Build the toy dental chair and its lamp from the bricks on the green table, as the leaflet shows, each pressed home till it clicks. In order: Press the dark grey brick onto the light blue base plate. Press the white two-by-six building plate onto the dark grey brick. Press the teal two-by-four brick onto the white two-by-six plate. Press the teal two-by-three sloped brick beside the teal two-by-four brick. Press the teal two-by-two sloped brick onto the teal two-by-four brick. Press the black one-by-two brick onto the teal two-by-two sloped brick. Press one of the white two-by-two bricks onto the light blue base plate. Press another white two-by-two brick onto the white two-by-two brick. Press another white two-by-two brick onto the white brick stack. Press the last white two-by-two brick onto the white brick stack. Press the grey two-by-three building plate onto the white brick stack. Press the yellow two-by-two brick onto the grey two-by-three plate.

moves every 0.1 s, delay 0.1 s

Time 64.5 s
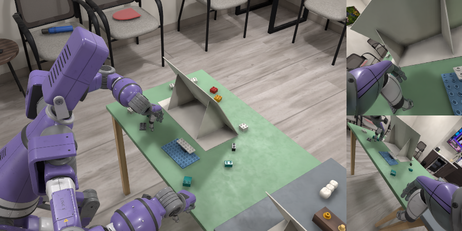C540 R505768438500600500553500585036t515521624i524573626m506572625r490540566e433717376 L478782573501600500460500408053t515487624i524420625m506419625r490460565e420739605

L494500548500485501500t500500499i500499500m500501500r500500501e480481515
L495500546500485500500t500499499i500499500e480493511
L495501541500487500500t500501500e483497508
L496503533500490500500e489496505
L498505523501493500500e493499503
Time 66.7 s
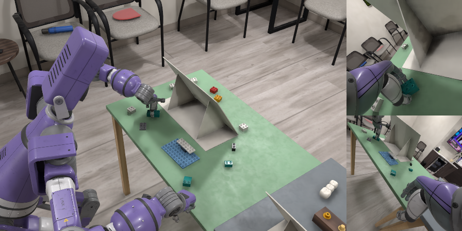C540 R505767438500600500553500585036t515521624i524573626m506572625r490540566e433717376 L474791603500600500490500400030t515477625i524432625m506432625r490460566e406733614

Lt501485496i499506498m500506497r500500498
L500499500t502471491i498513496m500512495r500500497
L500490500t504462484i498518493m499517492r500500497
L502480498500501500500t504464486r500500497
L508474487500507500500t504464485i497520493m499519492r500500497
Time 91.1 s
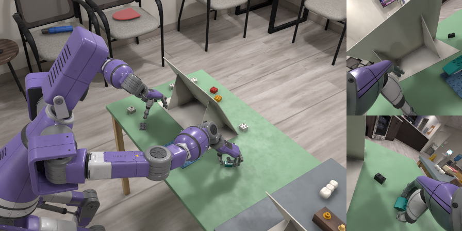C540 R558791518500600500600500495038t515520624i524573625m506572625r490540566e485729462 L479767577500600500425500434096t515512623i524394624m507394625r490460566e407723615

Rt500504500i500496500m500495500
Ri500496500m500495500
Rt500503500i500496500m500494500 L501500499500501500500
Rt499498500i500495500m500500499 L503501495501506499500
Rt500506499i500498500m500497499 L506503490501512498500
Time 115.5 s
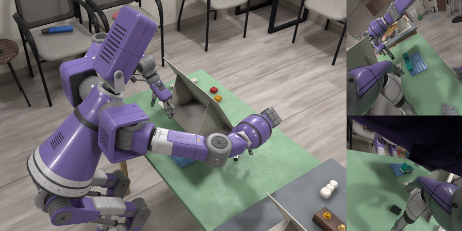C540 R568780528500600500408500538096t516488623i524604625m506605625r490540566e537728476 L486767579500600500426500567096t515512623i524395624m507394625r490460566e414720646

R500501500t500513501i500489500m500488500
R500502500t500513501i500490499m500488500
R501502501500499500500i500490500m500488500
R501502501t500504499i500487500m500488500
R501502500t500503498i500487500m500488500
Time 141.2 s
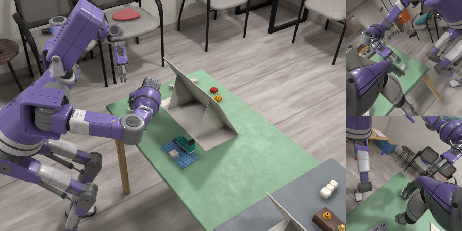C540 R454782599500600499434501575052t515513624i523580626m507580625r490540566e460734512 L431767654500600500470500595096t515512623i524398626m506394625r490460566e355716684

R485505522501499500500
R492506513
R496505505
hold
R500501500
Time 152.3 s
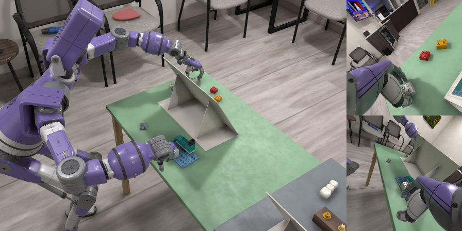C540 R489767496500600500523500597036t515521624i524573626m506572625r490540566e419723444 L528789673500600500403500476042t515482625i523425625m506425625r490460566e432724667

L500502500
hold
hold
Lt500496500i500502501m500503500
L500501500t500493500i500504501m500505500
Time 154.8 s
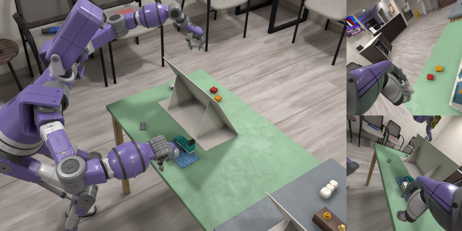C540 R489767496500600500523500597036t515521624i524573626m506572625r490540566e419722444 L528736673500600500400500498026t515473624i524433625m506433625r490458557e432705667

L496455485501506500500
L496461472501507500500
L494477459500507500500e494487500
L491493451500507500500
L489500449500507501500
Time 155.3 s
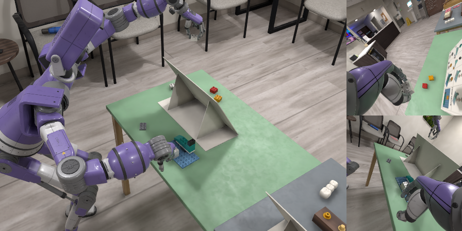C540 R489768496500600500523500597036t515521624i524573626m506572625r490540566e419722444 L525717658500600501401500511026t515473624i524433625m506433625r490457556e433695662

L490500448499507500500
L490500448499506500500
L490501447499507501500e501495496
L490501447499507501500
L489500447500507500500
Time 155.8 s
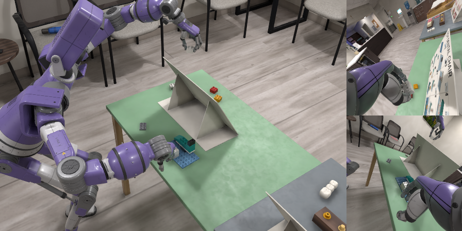C540 R489767496500600500523500597036t515521624i524573626m506572625r490540566e419723444 L519717629500600500403500524026t515473624i524433625m506433625r490457556e431694663

L489500448500507500500
L490500448499507500500e509493487
L490500448499507500500
L489500447500507500500
L490500448500507500500
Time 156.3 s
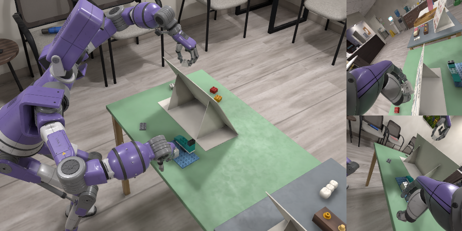C540 R489767496500600500523500597036t515521624i524573626m506572625r490540566e419723444 L513717600500600500407500537026t515473624i524433625m506433625r490457556e436691657

L490500449499507500500e513493478
L489500447499507500500e513492475
L489500447500507500500e513493473
L490500448500507500500e513494471
L490500448499507500500e512494469
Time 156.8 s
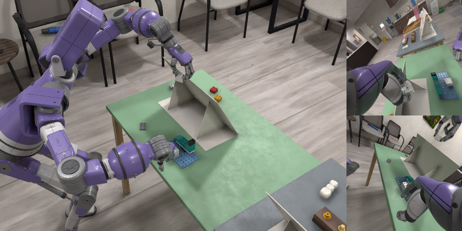C540 R489767496500600500523500597036t515521624i524573626m506572625r490540566e419723444 L507717571500600501413500549026t515473624i524433625m506433625r490457556e443688644

L489500447499507500500e511495467
L489500447500507500500e510495464
L490502448500507500500
L490506450499507500500
L492521460499507500500
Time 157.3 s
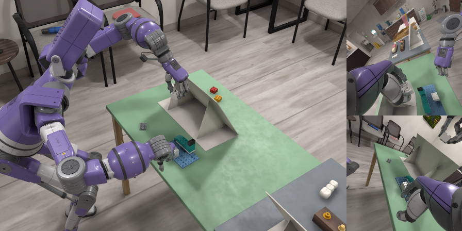C540 R489767496500600500523500597036t515521624i524573626m506572625r490540566e419723444 L502718542500600500420500560026t515473624i524433625m506433625r490457556e449685625

L494537472500507500500e508515486
L497548486500507500500e508520497
L499552495499507499500e508525506
L500553500499506500500
L500554501500506500500
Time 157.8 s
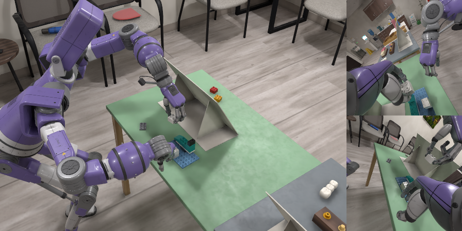C540 R489767496500600500523500597036t515521624i524573626m506572625r490540566e419723444 L499741531500600500429500570026t515473624i524433625m506433625r490457556e454694618

L501553501500507500500
L500553500500507500500e504529504
L500548500500506500500e503523500
L499540500500505500500
L500530500500503500500
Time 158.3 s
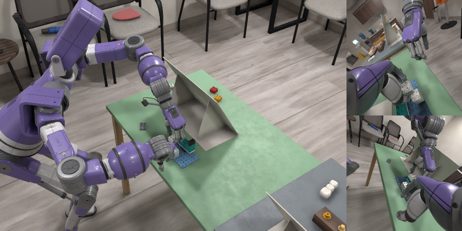C540 R489767496500600500523500597036t515521624i524573626m506572625r490540566e419723444 L500769532500600500438500578026t515473624i524433625m506433625r490457556e457710620

L500521500500502500500
L500511500
L500505500
L500502500
L500502500
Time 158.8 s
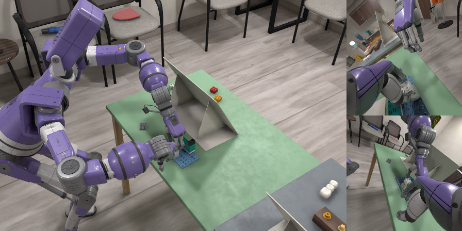C540 R489767496500600500523500597036t515521624i524573626m506572625r490540566e419723444 L499777532500600500440500580026t515473624i524433625m506433625r490457556e457716620

hold
hold
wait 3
L501502500499500499500
L502504501
L501505501
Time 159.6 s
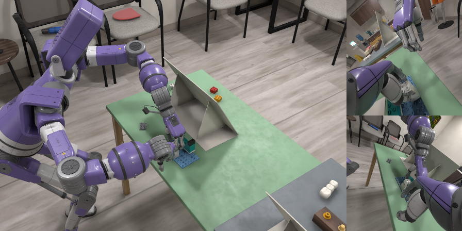C540 R489767496500600500523500597036t515521624i524573626m506572625r490540566e419723444 L500778532501600500440501580026t515473624i524433625m506433625r490457556e457717620

L500504500
L500504499
L500506500
L499507500
L499510501
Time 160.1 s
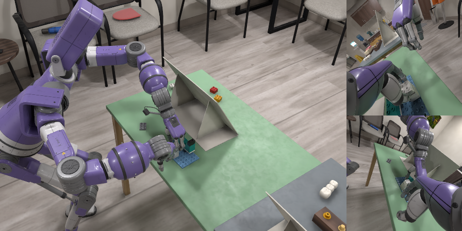C540 R489767496500600500523500597036t515521624i524573626m506572625r490540566e419723444 L500779532501600499440502580025t515473624i524433625m506433625r490457556e457718620

L499511501
L499510501
L499510501
L499509501
L499505500
L500501500
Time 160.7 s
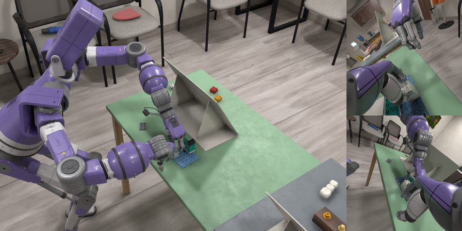C540 R489767496500600500523500597036t515521624i524573626m506572625r490540566e419723444 L500780532501600499440502580025t515473624i524433625m506433625r490457556e457719620

L500501500t505467487i497518494
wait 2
L500501500t502483495i499509498m500508497
L500500500t501500500i501500500m500501500
Lt500501500i501499500m500499500
L500500500t500501500i500498500m500499500
Lt500501500i500498500m500498500
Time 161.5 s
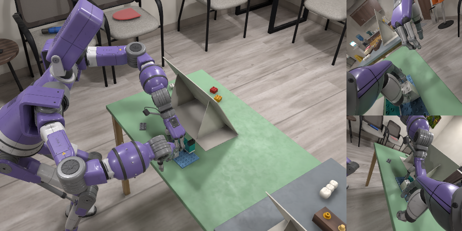C540 R489767496500600500523500597036t515521624i524573626m506572625r490540566e419723444 L500780532501600499440501580029t515476624i524431626m506432625r490457556e457719620

L500498500t500502500i500498500m500497500
L499490502t500509500i500493500m500492500r500501504e500491502
L497483506500501500500t500511500i500489500m500489500r500502506e499487507
L490482520500504500500i500492500m500492500r500503507e496488522
L484486534500507500500t500504500r500501505e491493539
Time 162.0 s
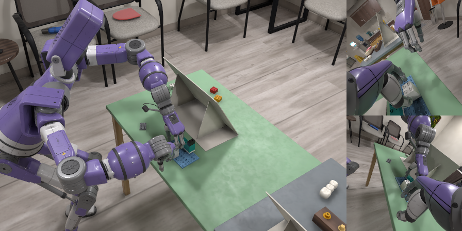C540 R489767496500600500523500597036t515521624i524573626m506572625r490540566e419723444 L499775534501600499441501581048t515485624i524422626m506421626r490459560e457715621

L480491542500509500500t500501500r500500504e487495545
L478494545500510501500e483497547
L478495545500509501500e480500546
L478496545500509501500r500500501e477500544
L478496545501510501500
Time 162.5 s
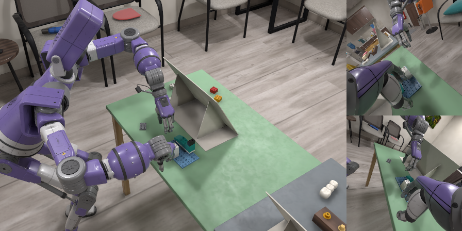C540 R489767496500600500523500597036t515521624i524573626m506572625r490540566e419723444 L488770557501600499455502589052t515487624i524420626m506419626r490460565e449713645

L478496546501510501500
L478497546501509501500
L478496545500509501500
L477496545500510501500e465502532
L478497545501510501500e465500528
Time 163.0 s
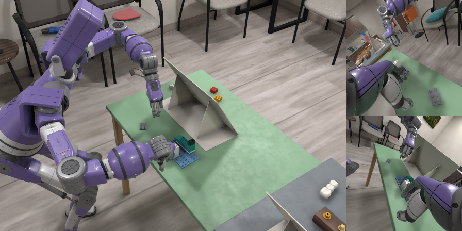C540 R489767496500600500523500597036t515521624i524573626m506572625r490540566e419723444 L476768582501600499471501596052t515487624i524420626m506419626r490460566e433715667

L478497546501509501500
L479496544500509501500
L481497539500508501500
L484497531501507501500
L489498523501505501500
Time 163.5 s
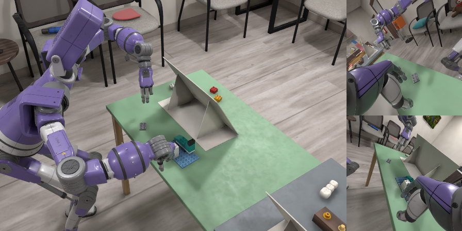C540 R489767496500600500523500597036t515521624i524573626m506572625r490540566e419723444 L464766605501600499487501599052t515487624i524420626m506419626r490460566e413716680

L493499516501503501500
L496500509
L499500503
L500500500500500500500
hold
hold
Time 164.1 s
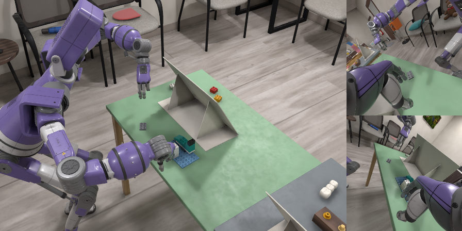C540 R489767496500600500523500597036t515521624i524573626m506572625r490540566e419723444 L461765611500600500491500600052t515487624i524420626m506419626r490460566e407717683

B499502496
B496506489
B492511481
B488516473
B486520467
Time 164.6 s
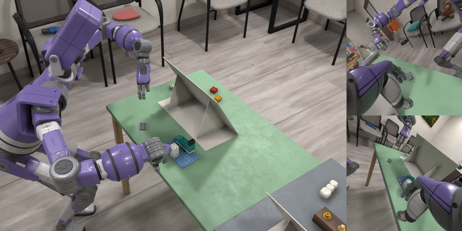C540 R484767494500600500527500596036t515521624i524573626m506572625r490540566e414723445 L461765609500600500495500600052t515487624i524420626m506419626r490460566e409717684

B483524460
B481528454
B480531450
B478534444
B476536441
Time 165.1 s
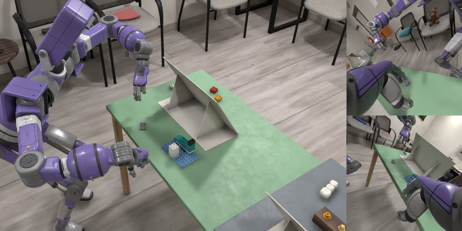C540 R461767488500600500543500590036t515521624i524573626m506572625r490540566e385723451 L458765606500600500512500599052t515487624i524420626m506419626r490460566e418717688

B475537439
B475538438
B475538436
B475538437
B476537439
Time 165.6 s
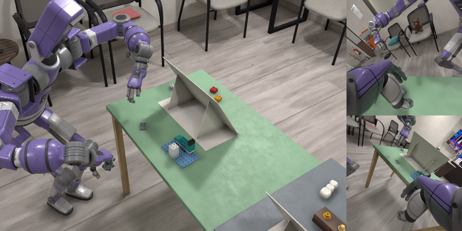C540 R427767487500600500564500577036t515521624i524573626m506572625r490540566e345723469 L453765602500600500536500593052t515487624i524420626m506419626r490460566e434717691

B477535442
B478533445
B479531450
B481528454
B484524460
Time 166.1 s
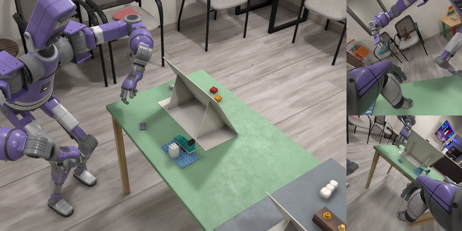C540 R398767493500600500579500562036t515521624i524573626m506572625r490540566e313723493 L447765600500600500555500584052t515487624i524420626m506419626r490460566e448717691

B487519467
B489516473
B492511480
B495507488
hold
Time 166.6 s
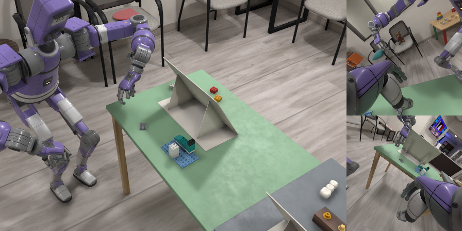C540 R384767498500600500585500553036t515521624i524573626m506572625r490540566e298723509 L445765599500600500563500577052t515487624i524420626m506419626r490460566e456717689

hold
hold
hold
hold
L501501509500501500500
L501503520500503500500
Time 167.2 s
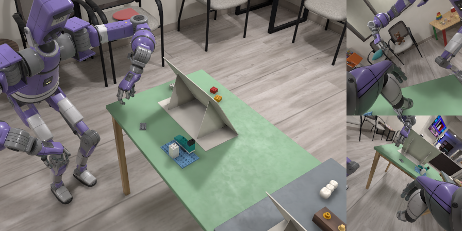C540 R384767498500600500585500553036t515521624i524573626m506572625r490540566e297723510 L445765599500600500564500577052t515487624i524420626m506419626r490460566e456717689

L501505533500505500500
L502507542500507500500
L503508548500508500500
L503508550501508500500
L503508550501508500500
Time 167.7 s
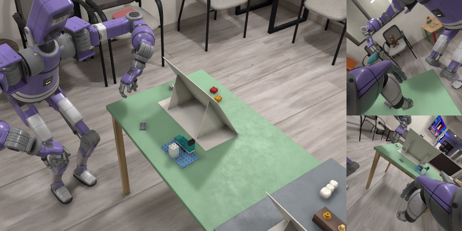C540 R384767498500600500585500553036t515521624i524573626m506572625r490540566e297723510 L446768618500600499571500570052t515487624i524420626m506419626r490460566e448718703

L503508549501508501500
L506508549501509501500
L510509546501509500500
L522510540500508500500e490502509
L535510530501508500500e504503498
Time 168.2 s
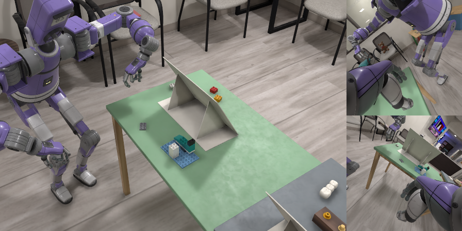C540 R384767498500600500585500553036t515521624i524573626m506572625r490540566e297723510 L449773644500600499581500558052t515487624i524420626m506419626r490460566e434717718

L544509519501508500500e518503485
L548508511501508500500
L550508508501508500500
L550509507501508499500
L550509507501508499500
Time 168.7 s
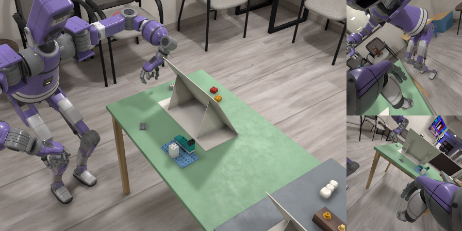C540 R384767498500600500585500553036t515521624i524573626m506572625r490540566e297723510 L472777655499600499589501545052t515487624i524420626m506419626r490460566e442719710

L548508507501508499500
L543508505501507499500e526502461
L535508504501506499500
L524507503501504498500
L514508501
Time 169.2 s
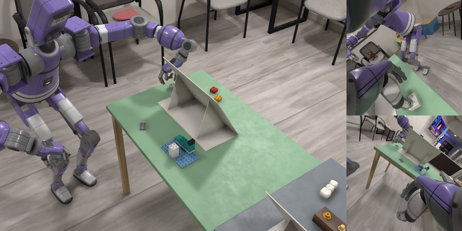C540 R384767498500600500585500553036t515521624i524573626m506572625r490540566e297723510 L495782659499600499594502533052t515487624i524420626m506419626r490460566e456721691

L507506500
hold
L501501499
hold
hold
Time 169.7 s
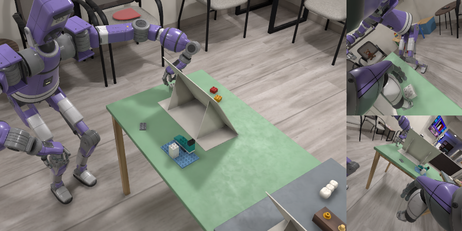C540 R384767498500600500585500553036t515521624i524573626m506572625r490540566e297723510 L499784660500600500595500532052t515487624i524420626m506419626r490460566e457722686

hold
L500507499t500495500i500505500m500505500
L500514498500501500500
L500515499t500495500i500505500m500505500
L500511500t500496500i500506500m500505500
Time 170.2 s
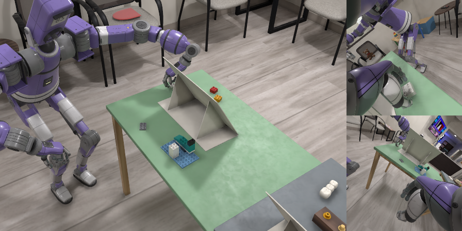C540 R384767498500600500585500553036t515521624i524573626m506572625r490540566e297723510 L499788659500600500595500531044t515483624i524424626m506424626r490460566e458723685

L500506500t500496500i500506500m500505500
Lt500496500i500506500m500505500
Lt500496500i500506500m500505500
Lt500496500i500506500m500505500
Lt500495500i500506500m500505500
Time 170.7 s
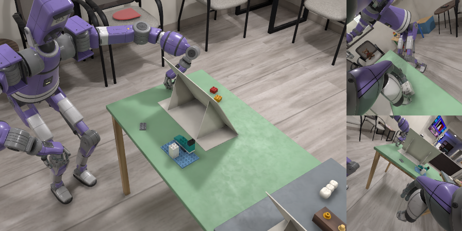C540 R384767498500600500585500553036t515521624i524573626m506572625r490540566e297723510 L499791659500600500595500531031t515478625i524433626m506431626r490460566e458725684

Lt500500499i500501500m500506500
Lt501493499i499505499m500503499
L500498500t502479494i498511496m500508496r500500498
L500489500500499500500t503467489i498516494m499512493r500500497
L500479500500497500500t503465487i498517493m499515493
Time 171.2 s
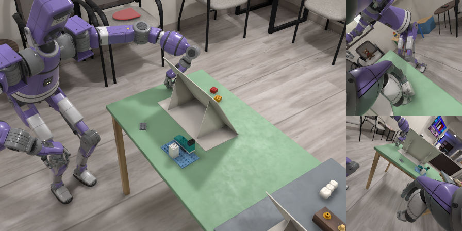C540 R384767498500600500585500553036t515521624i524573626m506572625r490540566e297723510 L499790659500600500595500531026t515477624i523436626m506435625r490460565e458724684

L499467500500491500500i498518494r500500497
L500458500501485500500r500500497
L500453501500482500500
L500452500500482501500r500499497
L500451500500482501500
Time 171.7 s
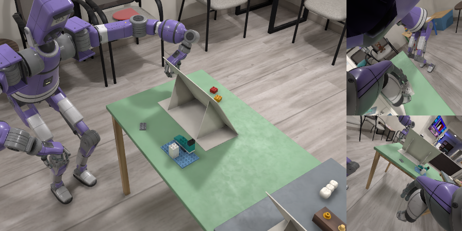C540 R384767498500600500585500553036t515521624i524573626m506572625r490540566e297723510 L499768659501600500585499553025t515476624i525436626m506435625r490459561e455719692

L500449500500482500500
L500448500500482500500t504466488r500499497e495487509
L500448500500482501500e496487504
L500449500500483501500e497487501
L500450498500484500500e499486498
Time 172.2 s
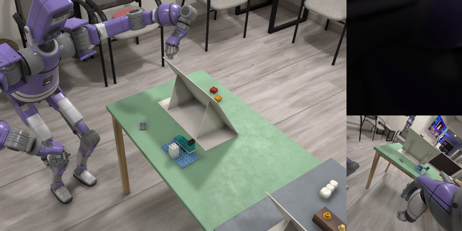C540 R384767498500600500585500553036t515521624i524573626m506572625r490540566e297722510 L499740659500600500562500578025t515476624i525436626m506435625r490458556e452712697

L498451491500485500500e500486496
L495455483500485500500e501487495
L492471468500486500500
L489487456500487500500
L488495450500487500500
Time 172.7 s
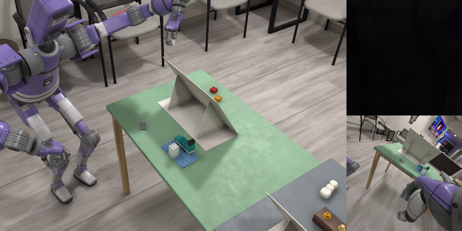C540 R384767498500600500585500553036t515521624i524573626m506572625r490540566e298723510 L496718648500600500538499593025t515476624i525436626m506435625r490458556e452706695

L488499449499488500500
L488501448499489500500
L487501448499489500500
L488501449499490500500e505494488
L487501448499490500500e507492483
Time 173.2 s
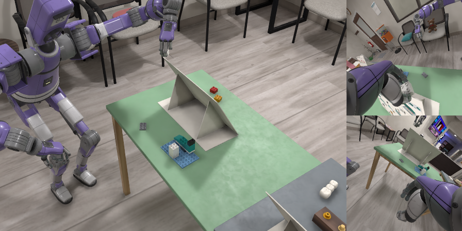C540 R384767498500600500585500553036t515521624i524573626m506572625r490540566e297723510 L490717621500600501516499599025t515476624i525436626m506435625r490458556e454705692

L487501448499491500500t505466487i496518493r500499500e507490480
L488502447499492500500
L488501447499492500500
L488503449500493500500
L488507450500494500500
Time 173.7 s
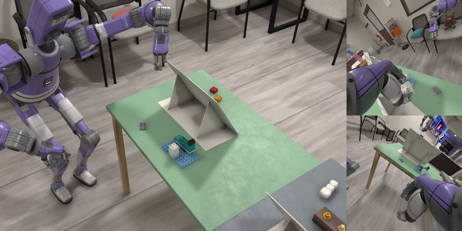C540 R384767498500600500585500553036t515521624i524573626m506572625r490540566e298723510 L483717592500600500500500600025t515476624i523435626m506435625r490457556e458700679

L489514455499495500500
L492530467499495500500e503503487
L496544483499496499500
L499551494499496499500
L500552499500497500500
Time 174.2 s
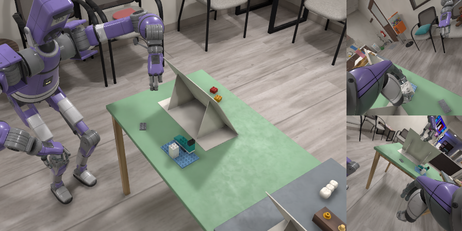C540 R384767498500600500585500553036t515521624i524573626m506572625r490540566e297723510 L478732574500600500491500600025t515476624i523435626m506435625r490457556e461700668

L500546500500498500500
L500540501e502513506
L500530501e500508505
L500519500500499500500
L500510500
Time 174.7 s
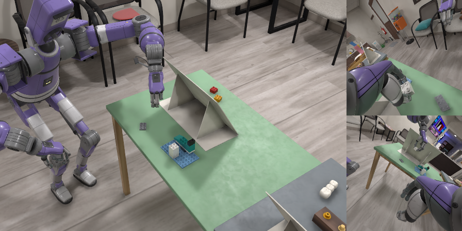C540 R384767498500600500585500553036t515521624i524573626m506572625r490540566e297723510 L478753574500600500488500599025t515476624i523435626m506435625r490457556e462708671

Lt503466487m500514494
hold
L500500500
hold
B501496500
